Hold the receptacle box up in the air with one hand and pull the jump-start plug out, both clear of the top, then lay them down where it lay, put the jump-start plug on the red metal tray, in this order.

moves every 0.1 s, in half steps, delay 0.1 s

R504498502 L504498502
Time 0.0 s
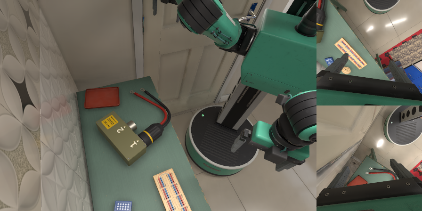C555 R517622466500600500590500457110e533564376 L573622294500600500590500457110e665580297

R502498500
R496502498500498498500
R486506497502492496500e503504492
R473512492504488494500e509502489
R461518487505484492500e509504487 L502498502
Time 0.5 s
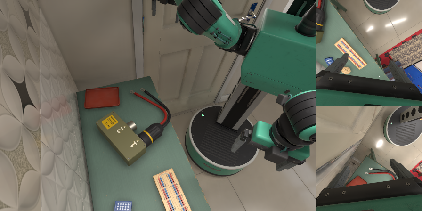C555 R513624465503600502592497462110e533564376 L573622294500600500590500457110e665580297

R448526478507480491500e509506485
R437532469507476491500e513506483
R429538457507472491500e515506483
R419546442507468491500e515506481
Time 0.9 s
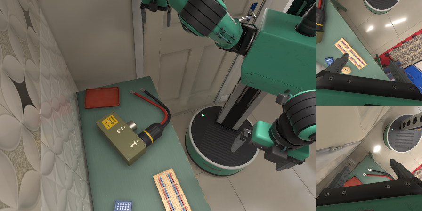C555 R501630460510599507597492476110e535565373 L573622294500600500590500457110e665580297

R414554422508464493500e516506479
R414562402506460496500e518508479
R417568382504458498500e520508478
R421572362500458500500e520508478
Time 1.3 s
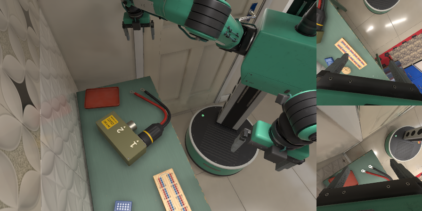C555 R479646437512598517599487507110e539566369 L573622294500600500590500457110e665580297

R432572343496458502500e522508478
R449572329494458504500e523506480
R466570318492460507500e523506480
R482562319488464507500e521506480
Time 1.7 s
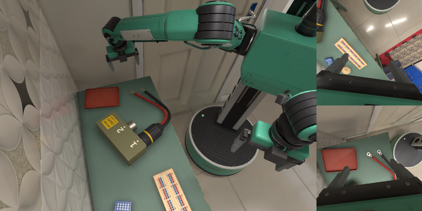C555 R467662400505598517592489538110e544567364 L573622294500600500590500457110e665580297

R498556318484466505500e519508483
R513546329484470505500e517506487
R522538342484474505500e515506487
R528528362484478503500e513506489
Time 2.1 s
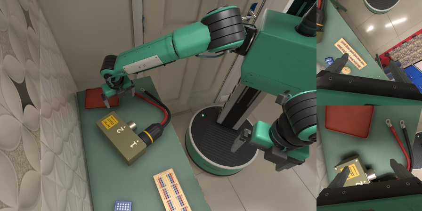C555 R468673367500600508582495557110e548569360 L573622294500600500590500457110e665580298

R531520385486482503500e509506491
R529514412488486501500e508504493
R522506440492492501500e502506494
R512502469494496500500
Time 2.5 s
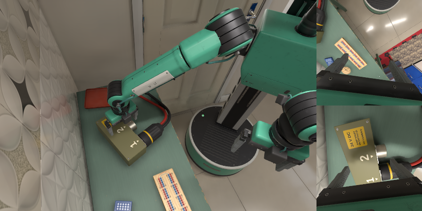C555 R474677343498600500575502567110e551569359 L573622294500600500590500457110e665580298

R505500490
hold
hold
hold
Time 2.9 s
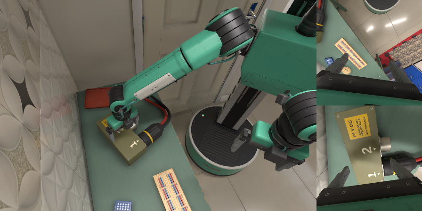C555 R474678340498600498574503567110e550569359 L573622294500600500590500457110e665580298

hold
R504496502
R506494504
hold
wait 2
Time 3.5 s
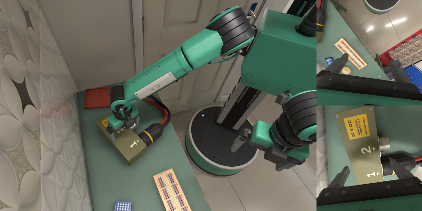C555 R475677341498600498574503567110e551568359 L573622294500600500590500457110e665580298

R501510492e503524482
R501522482500498502500e508542467
R500530478e509550465
R499532482500498502500e508552467
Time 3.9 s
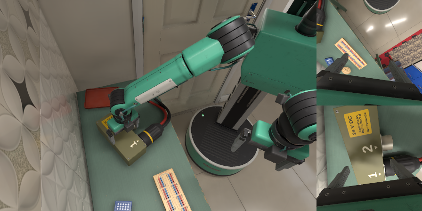C555 R475682337497600498573504568110e552575354 L573622294500600500590500457110e665580298

R499536490e506554469
R500540498e504554472
R502542500e504556474
R500542500e504556476
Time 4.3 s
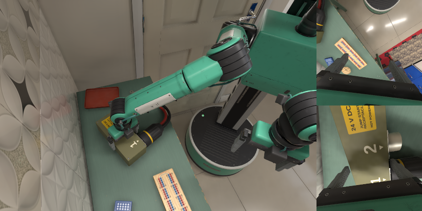C555 R474692336497600498573504568110e554585348 L573622294500600500590500457110e665580298

R500542500e502556478
R500542500e502556480
R500538500
R502530500500500502460 L502502502
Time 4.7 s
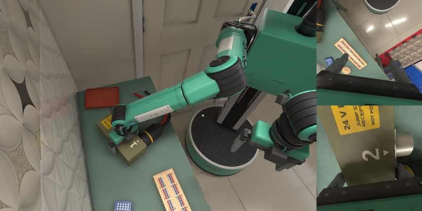C555 R474701335497600498573504568110e554596345 L573622294500600500590500457110e665580298

R502514502500500502460 L495518508494504506500
R500500500498500502460 L487538515491506513500
R500484500498500500490 L477560518485510519500
R502464498498500500490 L470578524482512525500
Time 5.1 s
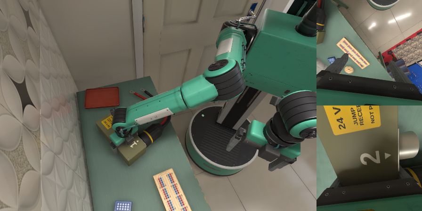C555 R474702336497600498573503568100e554597344 L568633297489599491587506452110e667583295

R505440488498500502490 L468584530480514528500
R512422475 L471580534478514528500
R523416458 L471576534478514530500
R526436440 L462576533480514530500e485532493
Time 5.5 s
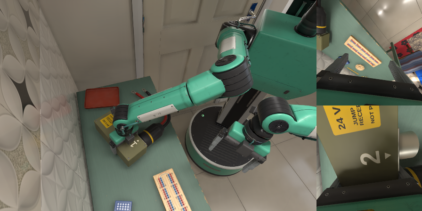C555 R475692330493600495573508568100e560591344 L561649303470593480581514442110e669590292

R527458430 L452572530480514528500
R527472430 L440562531482514525500
R527470434 L426552534486512521500
R527468432 L416544534487508517500
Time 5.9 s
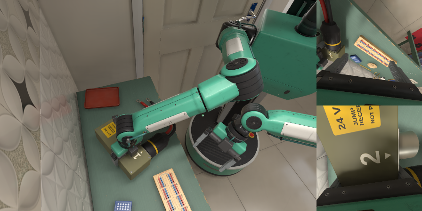C555 R480687314493600495573509568100e566593342 L548664310451583473571519433110e660597294

R529468432 L410530533489506515500
R527472436 L410520529491504513500
R524474450 L429512521493504509500
R519476464 L453506514494502506500
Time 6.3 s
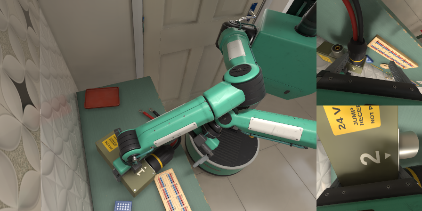C555 R484685300493600495573509568100e568597340 L529670316444577469567520428110e644604301

R515480485505498492500 L479498508
hold
hold
R508482505509500487500
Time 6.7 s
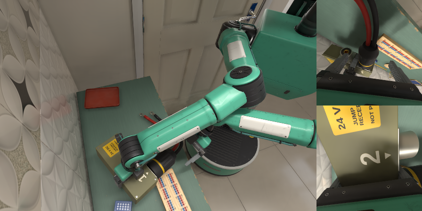C555 R485684297493600495573509568100e569597340 L525670317442575469566521428110e642605303

R508484505511500487500
hold
hold
R508482503507498489500
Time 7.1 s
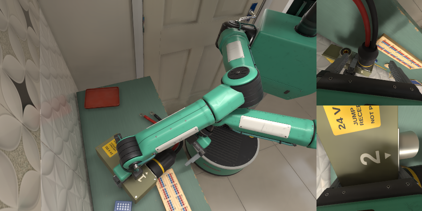C555 R485684297494600496573507568100e568598340 L525670316442575469566521428110e642605303

hold
R506484504509500489500 L506496504
R508484505 L508494503
R508482505507500489500 L508492503
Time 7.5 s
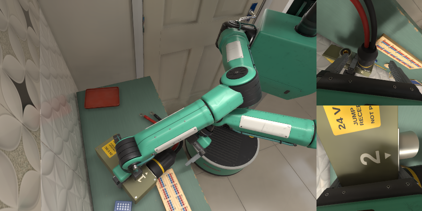C555 R485684297496600498573505568100e566598340 L526670316442575469566521428110e642604302

L506494504
hold
hold
L488510495500500500486
